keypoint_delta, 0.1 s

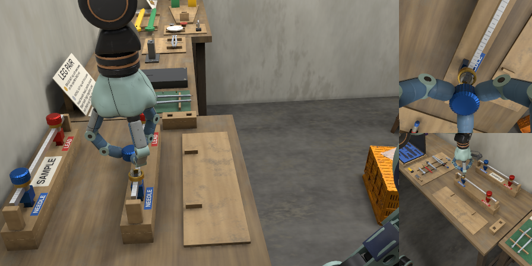R -120 346 524, 0 100 0, 100 0 -5, 25, tips 0 -21 132, 17 10 132, -18 10 132. Camera 477, -2 50 86, 100 3 0

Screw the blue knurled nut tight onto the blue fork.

R503507501510499499481501500t500505497i494496496m507496497
